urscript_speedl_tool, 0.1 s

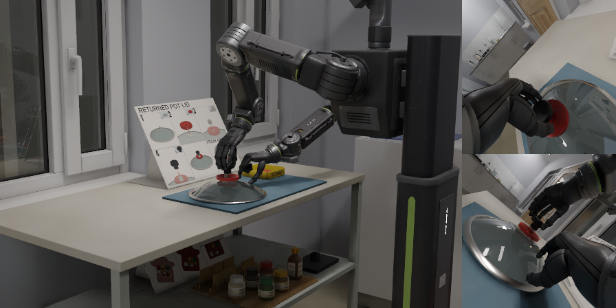R 49 450 2048, -48 85 -22, -77 -53 -35, 19, tips 13 17 105, 13 62 105, 5 36 62, -8 34 55, -18 32 50. L -11 389 1974, 0 100 0, 65 0 76, 48, tips 13 -9 105, 18 -70 105, 3 -70 106, -11 -70 102, -23 -72 92. Base. Camera 494, 0 18 98, 100 0 0

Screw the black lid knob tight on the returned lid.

speedl(in_tool([0.000, 0.000, 0.000, 0.00, 0.00, 0.00]), a=5) # right
rq_move(193) # right
set_thumb([0.000, 0.000, 0.000]) # right
set_index([0.000, 0.000, 0.000]) # right
set_middle([0.000, 0.000, 0.000]) # right
set_ring([0.000, 0.000, 0.000]) # right
set_little([0.000, 0.000, 0.000]) # right
speedl(in_tool([0.000, 0.000, 0.000, 0.00, 0.00, 0.04]), a=5) # left
rq_move(119) # left
set_thumb([0.000, -0.020, 0.000]) # left
set_index([0.000, 0.026, 0.000]) # left
set_middle([0.000, 0.024, 0.000]) # left
set_ring([0.000, 0.026, 0.000]) # left
set_little([0.000, 0.020, 0.000]) # left
set_base([0.000, 0.000, 0.00])
